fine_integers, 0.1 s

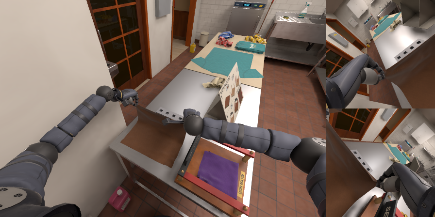R 573 7 161, 21 -2 -98, 97 12 21, 0, tips 14 41 125, 17 51 126, 6 45 62, -10 43 56, -22 42 51. L 648 317 160, 22 -8 -97, -91 36 -23, 0, tips 14 -41 125, 17 -52 126, 7 -45 63, -10 -43 56, -22 -42 51. Base. Head 14 45. Camera 129 20 696, 69 17 -71, 24 -97 0
57307,708,16067,19714,22092,1906,0,1446,4138,12520,1670,5141,12562,632,4494,6244,-1043,4341,5567,-2197,4197,5080,64837,31682,16002,-16863,24748,-2847,0,1427,-4103,12458,1707,-5212,12554,652,-4511,6270,-1002,-4260,5573,-2181,-4151,5111,0,0,0,2438,7839

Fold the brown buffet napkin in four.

55130,1365,16360,19575,21790,1869,0,1560,5535,12050,1856,3825,12082,632,4495,6283,-1063,4372,5540,-2132,4124,5107,62342,32380,16190,-16794,24633,-3173,10,1617,-5249,12008,1867,-4086,12118,655,-4433,6282,-1051,-4212,5580,-2117,-4074,5145,1,1,-5,2429,7839
